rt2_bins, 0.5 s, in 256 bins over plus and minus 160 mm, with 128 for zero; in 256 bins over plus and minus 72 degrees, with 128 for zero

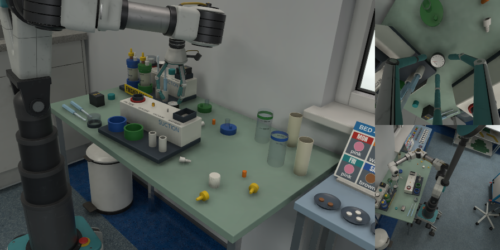R 530 10 860, -1 6 -100, -91 -42 -2, 67, tips 0 -40 200, 35 20 199, -35 20 200. Base. Camera -241 -1096 1394, 55 72 -44, 80 -59 3

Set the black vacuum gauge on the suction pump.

0 127 129 112 128 128 128 158 128 128 128 128 128 128 128 128 128 128 128 128
